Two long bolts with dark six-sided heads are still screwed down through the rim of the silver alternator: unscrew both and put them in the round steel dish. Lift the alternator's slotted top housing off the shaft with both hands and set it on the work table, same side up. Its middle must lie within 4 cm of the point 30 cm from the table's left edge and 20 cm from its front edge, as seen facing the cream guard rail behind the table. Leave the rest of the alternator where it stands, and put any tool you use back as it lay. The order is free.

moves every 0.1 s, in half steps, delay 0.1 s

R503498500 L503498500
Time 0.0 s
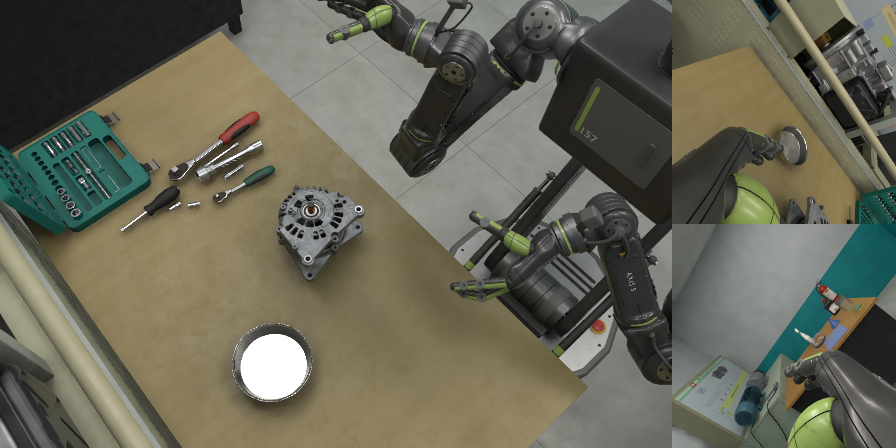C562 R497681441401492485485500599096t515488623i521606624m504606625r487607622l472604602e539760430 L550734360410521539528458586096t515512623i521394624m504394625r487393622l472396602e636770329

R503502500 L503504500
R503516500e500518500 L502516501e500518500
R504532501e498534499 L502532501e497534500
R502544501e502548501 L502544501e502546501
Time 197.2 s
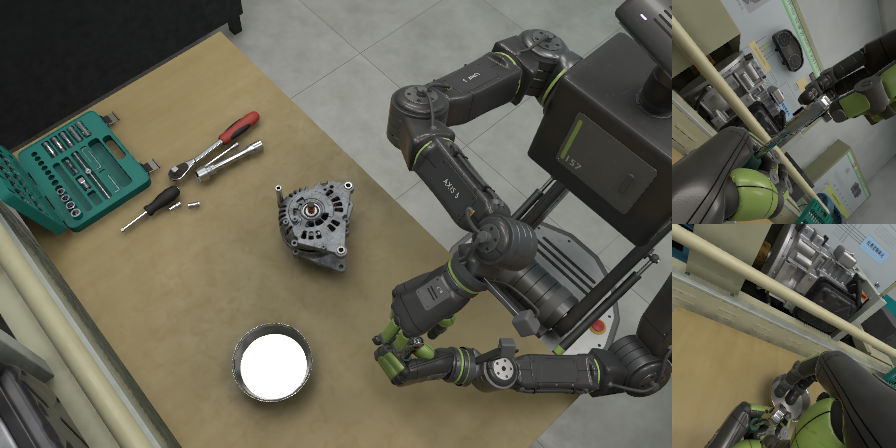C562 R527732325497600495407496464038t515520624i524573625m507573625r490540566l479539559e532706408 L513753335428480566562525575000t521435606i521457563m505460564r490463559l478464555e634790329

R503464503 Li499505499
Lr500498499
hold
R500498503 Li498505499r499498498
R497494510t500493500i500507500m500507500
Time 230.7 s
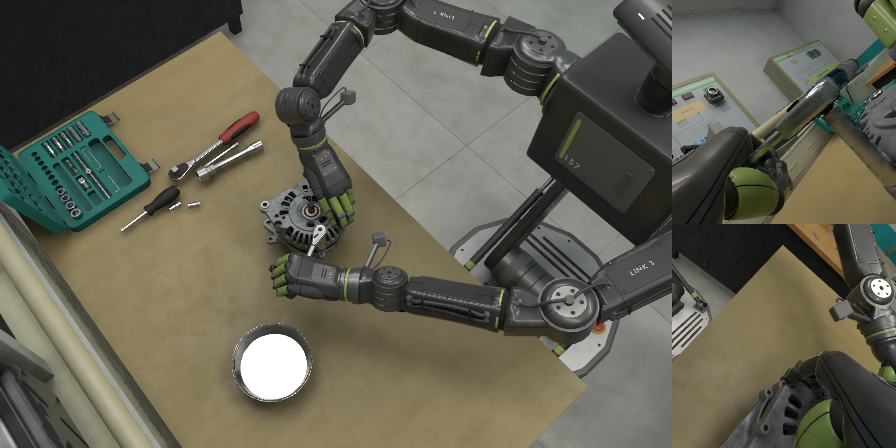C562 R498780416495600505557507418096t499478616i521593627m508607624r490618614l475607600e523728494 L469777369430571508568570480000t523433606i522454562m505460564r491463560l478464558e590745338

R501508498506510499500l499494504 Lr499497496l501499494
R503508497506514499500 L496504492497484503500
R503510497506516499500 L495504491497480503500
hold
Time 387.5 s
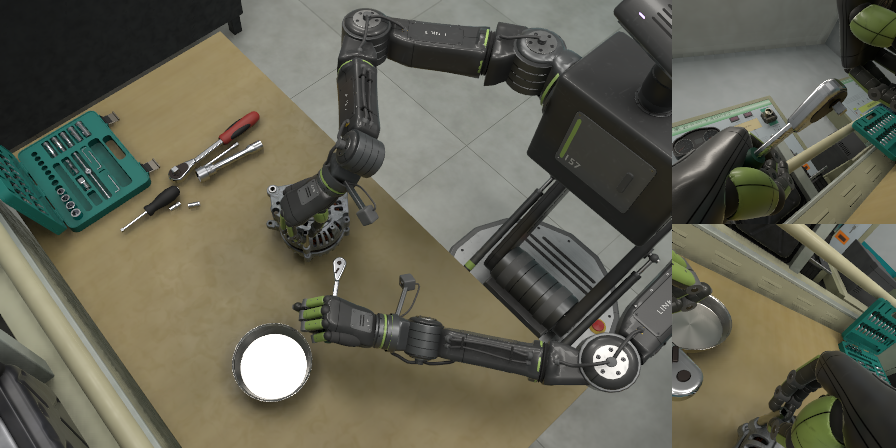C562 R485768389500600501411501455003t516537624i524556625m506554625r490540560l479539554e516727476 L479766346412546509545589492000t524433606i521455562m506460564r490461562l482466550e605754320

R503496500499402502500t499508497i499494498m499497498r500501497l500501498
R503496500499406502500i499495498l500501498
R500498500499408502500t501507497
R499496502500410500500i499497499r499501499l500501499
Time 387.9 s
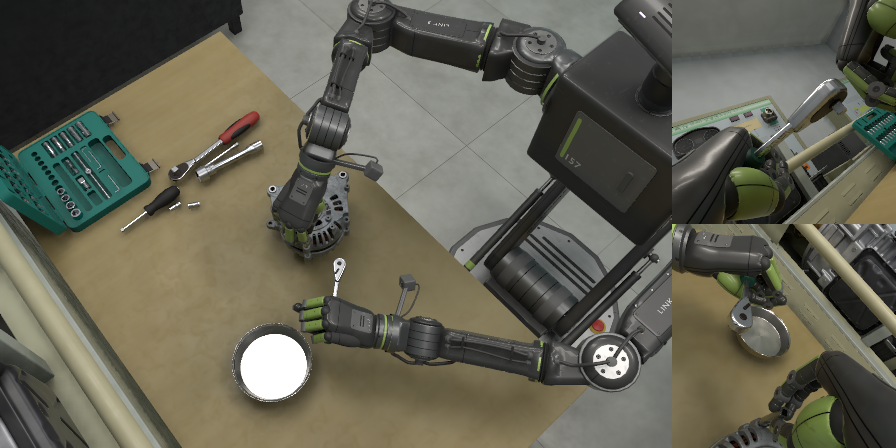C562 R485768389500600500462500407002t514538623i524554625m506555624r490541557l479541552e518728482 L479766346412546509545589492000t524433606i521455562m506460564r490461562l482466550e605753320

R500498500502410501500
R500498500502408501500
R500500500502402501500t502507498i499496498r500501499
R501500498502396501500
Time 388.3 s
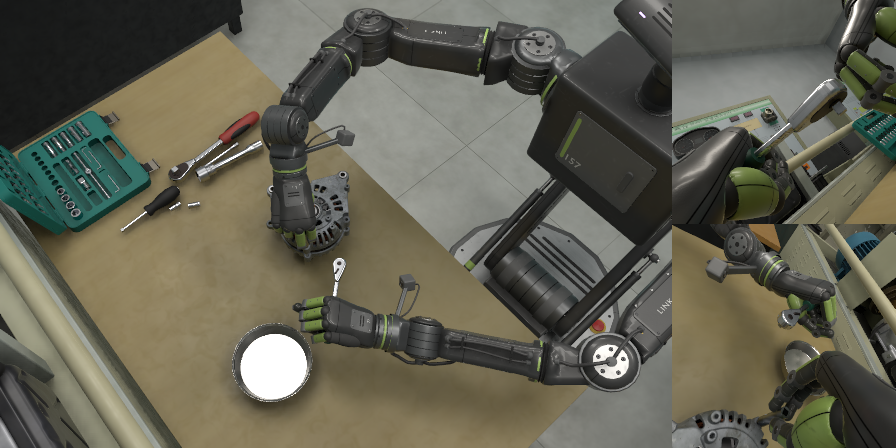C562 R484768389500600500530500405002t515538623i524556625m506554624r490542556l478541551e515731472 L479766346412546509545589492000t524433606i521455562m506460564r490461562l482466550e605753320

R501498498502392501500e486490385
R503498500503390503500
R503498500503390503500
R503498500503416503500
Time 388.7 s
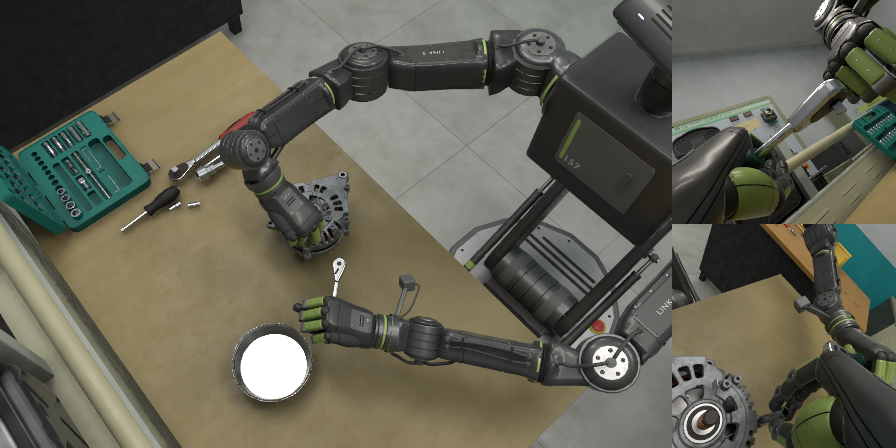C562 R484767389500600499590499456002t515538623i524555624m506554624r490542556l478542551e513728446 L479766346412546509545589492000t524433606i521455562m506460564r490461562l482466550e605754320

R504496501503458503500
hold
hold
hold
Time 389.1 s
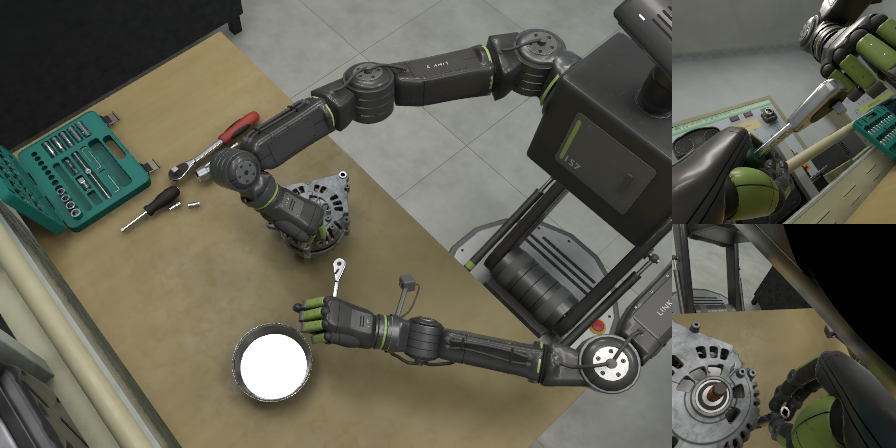C562 R484767389500600499596500473002t515537623i524555625m506554624r490542556l478542551e515727439 L479766346412546509545589492000t524433606i521455562m506460564r490461562l482466550e605754320

R504498498
Rt500505498i499496499m500498499
R504496501500504500500t500502500i500499500m500499500
R504496501500514500500t500499500i500501500m500501500
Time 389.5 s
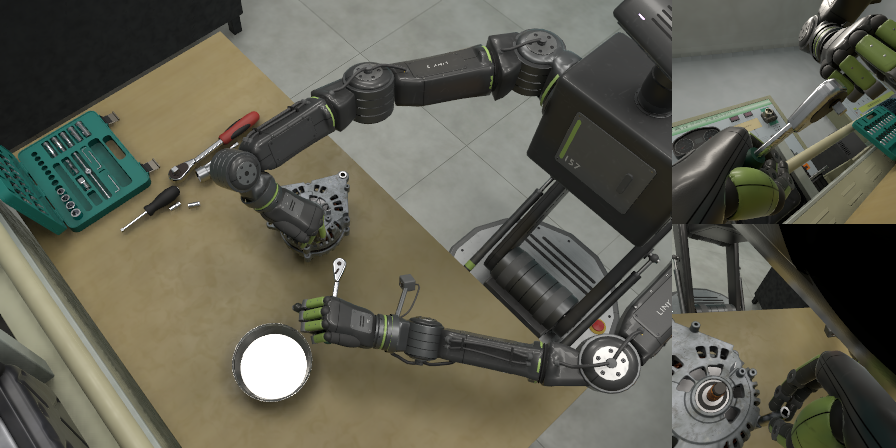C562 R484767388500600500596500472003t515537623i524556625m506554624r490542556l478542551e515727439 L479766345412546509545589492000t524433606i521455562m506460564r490461562l482466550e605754320

R503498500500550500500t500497500i500503500m500503500e491510562
R502498501498586499500t500495500i500505500m500505500
R503496505496604499500t500496500
R505494504496608499500i500504500m500505500r500499502l500499501e505514623
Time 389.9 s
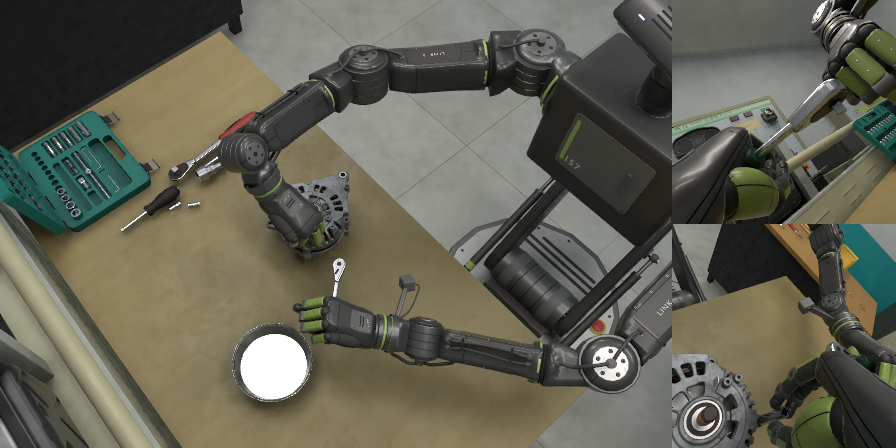C562 R484768389499600501568501427012t515533623i524560625m506559624r490542556l478542551e513730459 L479766346412546509545589492000t524433606i521455562m506460564r490461562l482466550e605754320

R506494499496610499500t500498500i500503500m500504500r500499504l501497503
R507494498496608499500t500498501m501504501l501498505
R507496498496600499500i500502500r500499506
R507496498496592499500l500500502e513486547
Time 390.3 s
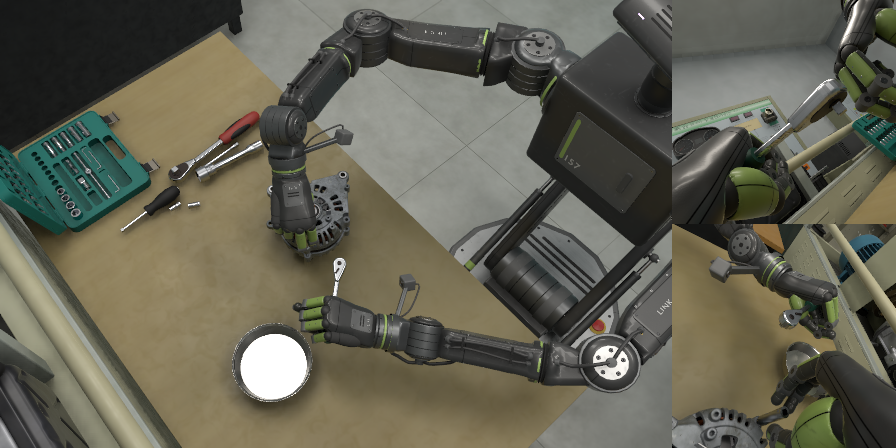C562 R485767389500600501497501400018t515530624i524563625m506563625r490541561l479539556e517730478 L479766346412546509545589492000t524433606i521455562m506460564r490461562l482466550e605754320

R506496499497590500500t500499500r500499505l500500502
R506496499498588499500r500500502
R506496499498590499500r500500502l500500502e495502491
R504496498498596499500
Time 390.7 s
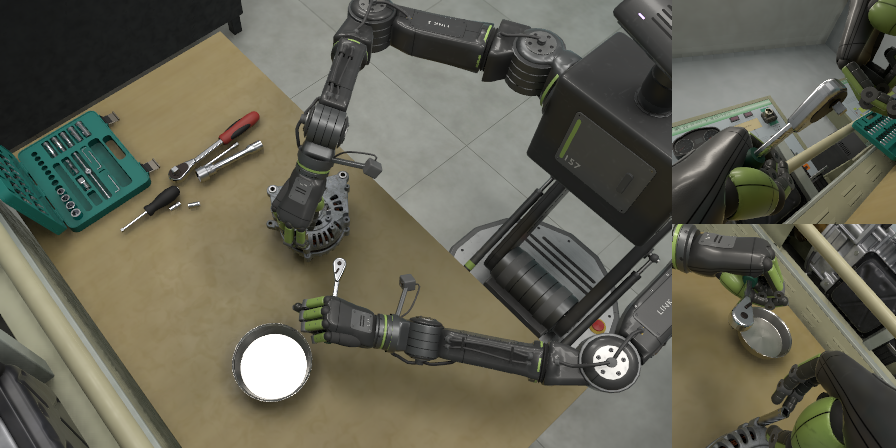C562 R485768389500600501436500423020t515529624i524564625m507564625r490540565l478539558e517728481 L479766346412546509545589492000t524433606i521455562m506460564r490461562l482466550e605754320

R501498498498602499500l501500502
R501496498498606499500
R504498498498608499500e482490418
R503500500498608499500
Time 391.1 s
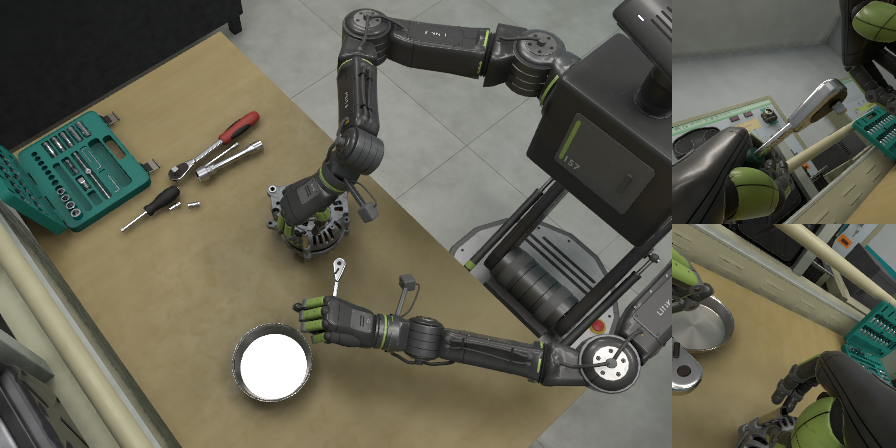C562 R485768389500600499401500490020t515529624i524564625m507564625r490540566l479539560e514727468 L479766346412546509545589492000t524433606i521455562m506460564r490461562l482466550e605754320

R503498500501598498500e492484411
R503500500503560500500
R503496500503522500500
hold
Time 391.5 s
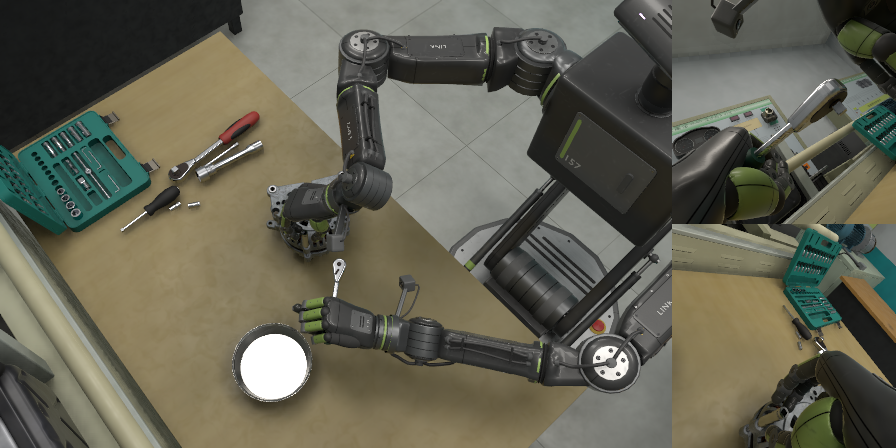C562 R485767389499600500407500536020t515529624i524564625m507564625r490540566l479539560e513725456 L479766345412546509545589492000t524433606i521455562m506460564r490461562l482466550e605754320

hold
Rt500504500i500497500m500495500
hold
Rt500504500i500497500m500495500
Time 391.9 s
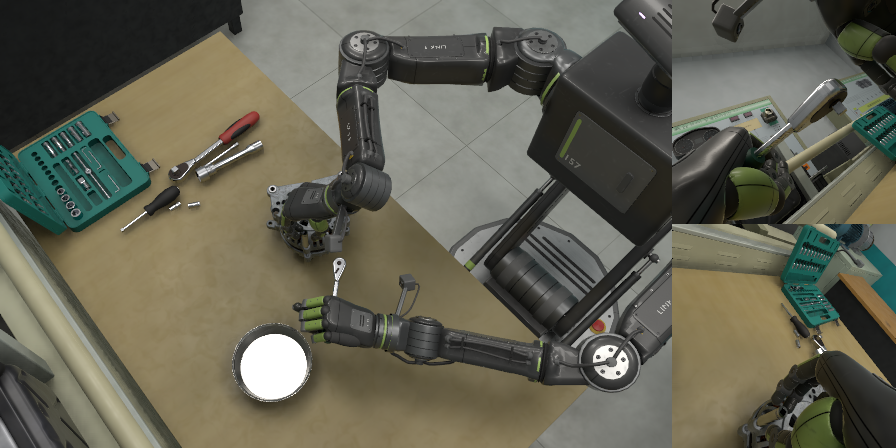C562 R485768389500600500407500536014t515532624i524562625m507560625r490540566l479539560e513725456 L479766346412546509545589492000t524433606i521455562m506460564r490461562l482466550e605754320

Rt500504500i500497500m500496500
Ri500497500
Rt500503500i500496500
Rt500501500i499501500
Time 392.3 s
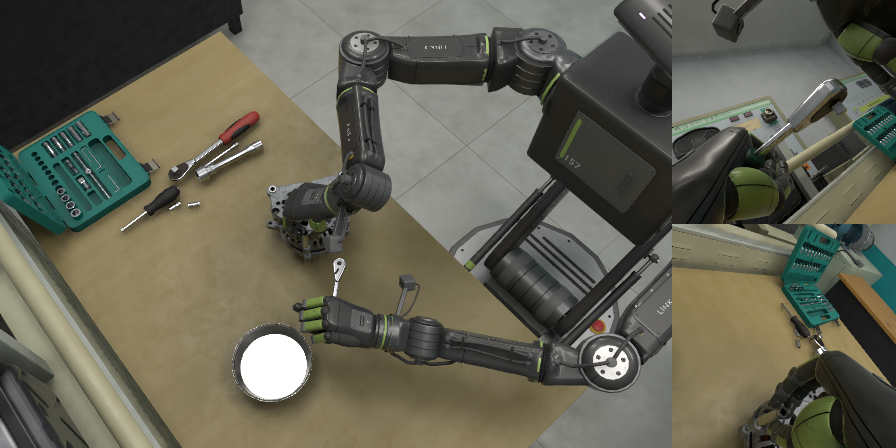C562 R485768389500600500407500536007t515536624i524559625m507556625r490540566l479539560e513725456 L479766346412546509545589492000t524433606i521455562m506460564r490461562l482466550e605754320

Rt501505499i499499500m500497499r500500499l500500499
Rt501509497i499497499m499495498r500500497l500500497
Rt501510497i499495499m499494498
R503498500500490500500t501507498m500496499r500500497l501500497
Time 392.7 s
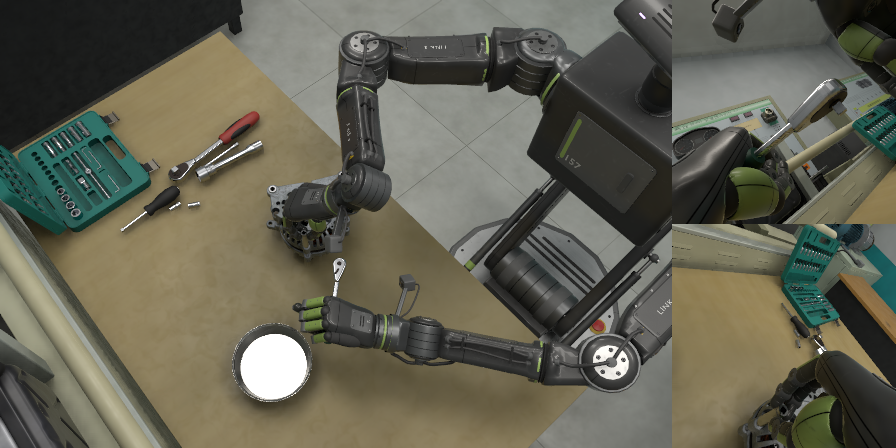C562 R485768389500600500407500536002t515539623i524559625m506553624r490540564l479539557e513725456 L479766346412546509545589492000t524433606i521455562m506460564r490461562l482466550e605754320

R503496500500450500500i499494498r500500497l501501497
R503496503502412501500t501507498i499493498r500500497e507500580
R503496503500394503500i499492498r500500497l500500498
R504496501500392503500t500508497r500500497l500500498
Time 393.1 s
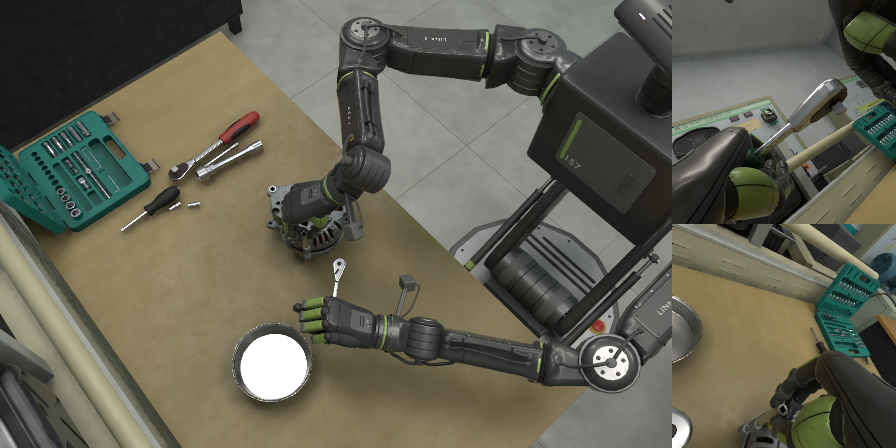C562 R485768389500600500402500483000t516540623i524559626m506551624r490540560l479540554e514726470 L479766346412546509545589492000t524433606i521455562m506460564r490461562l482466550e605754320

R504496501500396503500t499506498i499494498m500501500l500500498
R503496500500398503500t497502499i499495498m500503501r500501498l500501499e516502557 Le500500500
R500496500499404502500t496501500i499495499m500504503
R500496500499410502500t498500500m500504502r499502501l500501501
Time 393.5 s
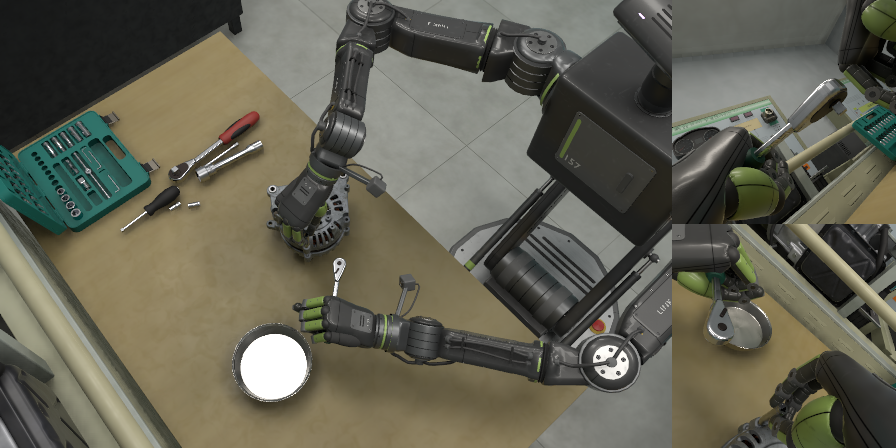C562 R485768389500600501439501420001t515539623i524559626m506551624r490541558l479540552e518727482 L479766346412546509545589492000t524433606i521455562m506460564r490461562l482466550e605754320

R500496500500412500500t499502499i499495498m500502501
R500496500502414501500t500502499i499496498r500500502l500500502
R500498500502414501500t501502500i500498499m500499500
R500498500502408501500t501503499m500498499r500499502l500499502
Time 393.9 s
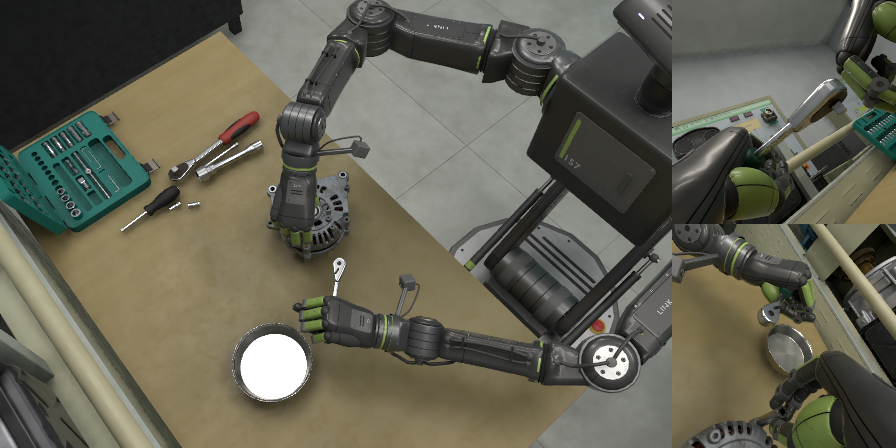C562 R485768389500600501500501400003t514537624i524558625m506553625r490541560l478541554e516729478 L479766346412546509545589492000t524433606i521455562m506460564r490461562l482466550e605754320

R500498500502400501500t501506499i499496499m500497499r500500501l501500501
R501498498502394501500t500505499i499496499m500499499r500501499l501500499e484498402
R503498497502392501500t500503499i499497499
R503498500502390501500t500502499m500502501l500499500
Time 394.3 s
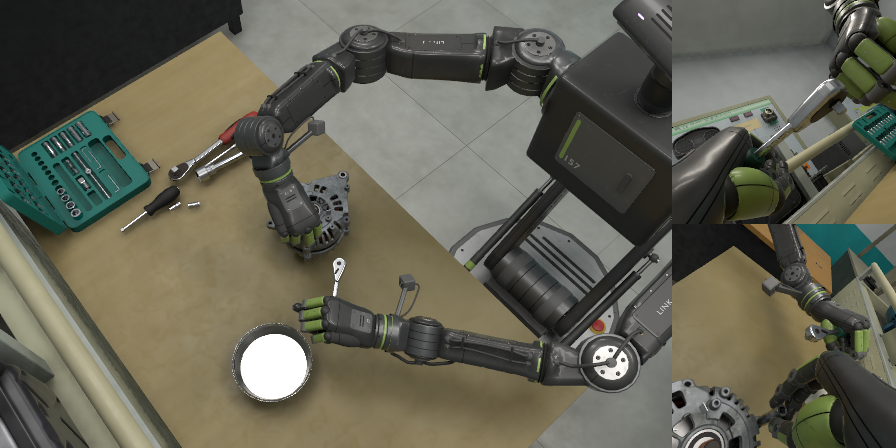C562 R484767389500600500569500428002t515538624i524559626m506551624r490542560l479540554e513729458 L479766346412546509545589492000t524433606i521455562m506460564r490461562l482466550e605754320

R503498500503392503500t500501500r500499501
R504498501503428503500i500498499r500499502l500500502
R504496501503470503500t500501500r500499502l500500502
Rr500500502
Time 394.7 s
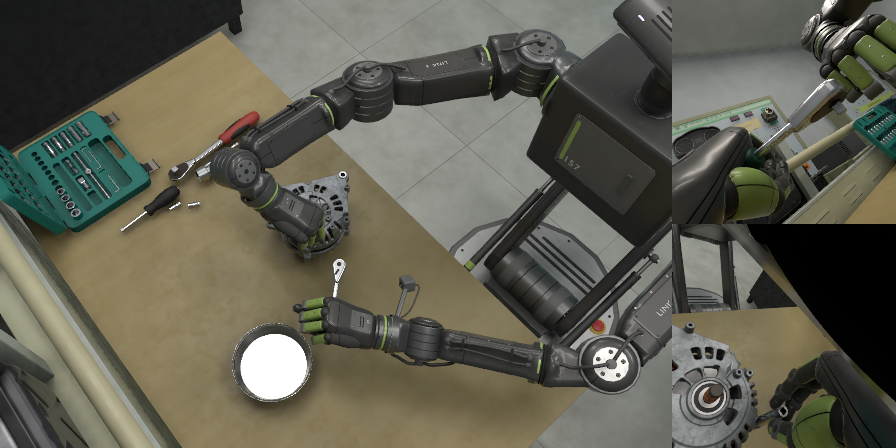C562 R484767388500600499596500473004t515537625i524558625m506553625r490541561l479540556e515727439 L479766345412546509545589492000t524433606i521455562m506460564r490461562l482466550e605754320

Rt500501499l500500501
R504498501r500500502l501500501
hold
R506498499500502500500t500501500i500499500l500500501
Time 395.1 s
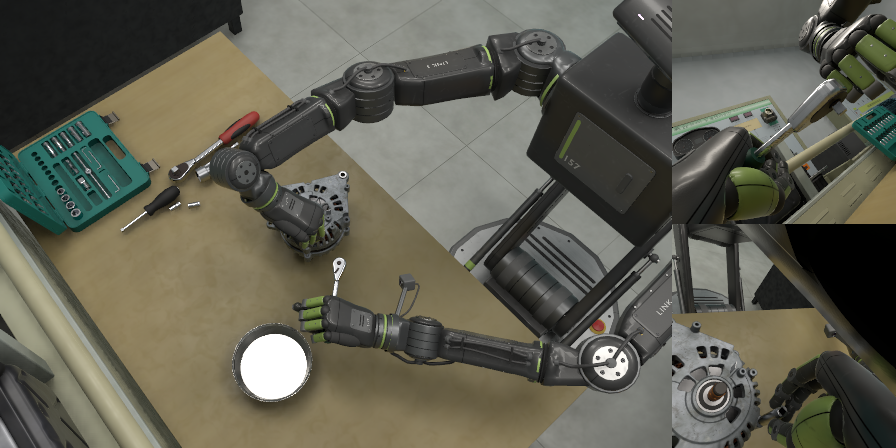C562 R484767389500600500596500473004t515536624i524558625m506553625r490541564l479540557e515726439 L479766346412546509545589492000t524433606i521455562m506460564r490461562l482466550e605754320

R504496501500506500500i500500501r500500499l499500500
R503496500500524500500t500498500i500502500m500502500
R503496500500562500500t500496500i500504500m500504500l500500499e489510576
R503496503498592499500t500493500i500507499m500511500
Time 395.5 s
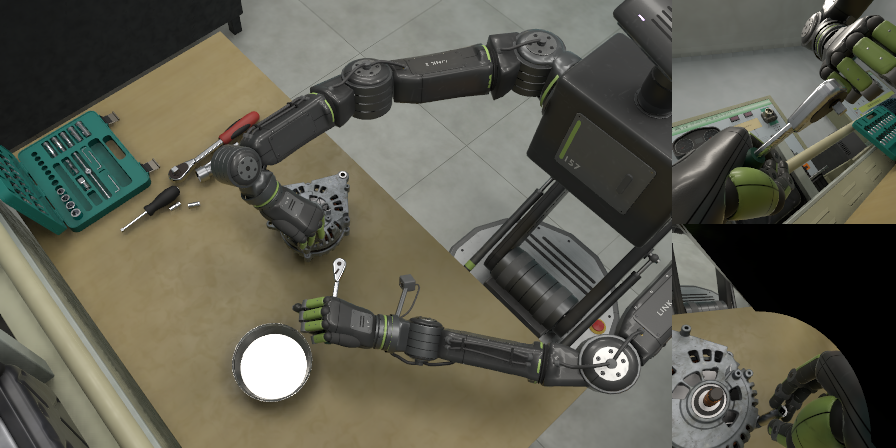C562 R484767388499600501588501452008t515535624i524560625m506555625r490541563l478540557e513728447 L479766345412546509545589492000t524433606i521455562m506460564r490461562l482466550e605754320

R503496505496606499500i500505500r500500502l501500501
R504496501496608499500i500502500e511510623
R506494499496606499500l500500502
R507494498496602499500r500500502
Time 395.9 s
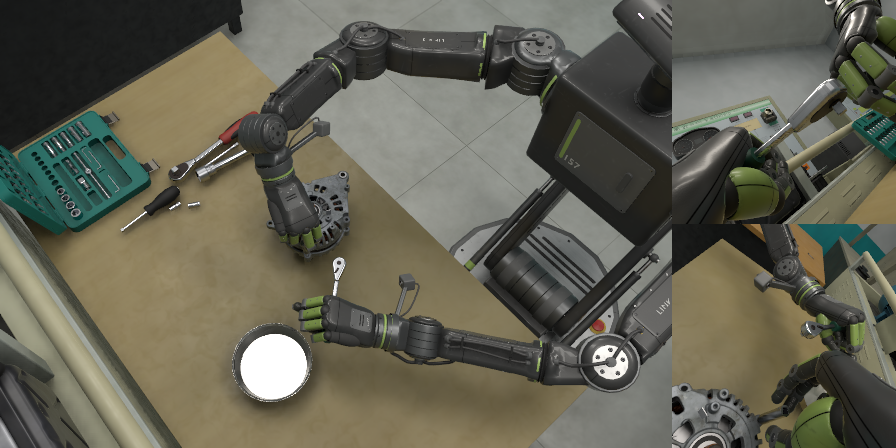C562 R484767389500600501529501404020t515529624i524565625m506564625r490541565l479540558e515729472 L479766346412546509545589492000t524433606i521455562m506460564r490461562l482466550e605754320

R507496498497596500500
R506494499497590500500
R506496499496588499500l501499501
R504496498496590499500
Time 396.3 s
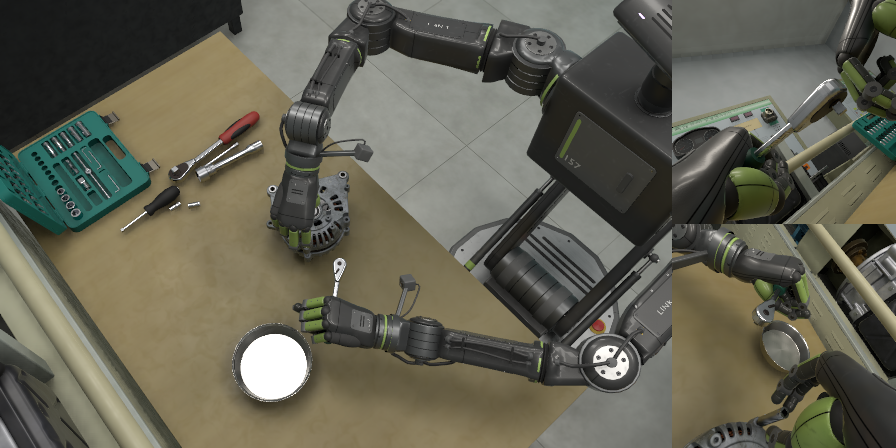C562 R485767389500600500461500408020t515529624i524565625m506564625r490541566l478539559e518728482 L479766346412546509545589492000t524433606i521455562m506460564r490461562l482466550e605754320

R504498498498592499500
R504496498498600499500
R504496498498606499500
R503498497498608499500
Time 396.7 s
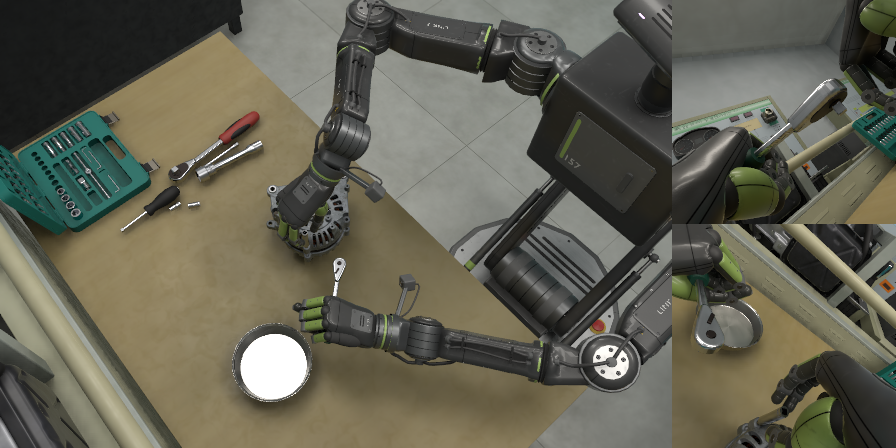C562 R485767389500600500410500457020t515529624i524565625m506564625r491541566l479539560e516727476 L479766346412546509545589492000t524433606i521455562m506460564r490461562l482466550e605754320

R501500498498608499500e483488406
R503500500500610497500
R503496500501590498500
R504496501503546500500
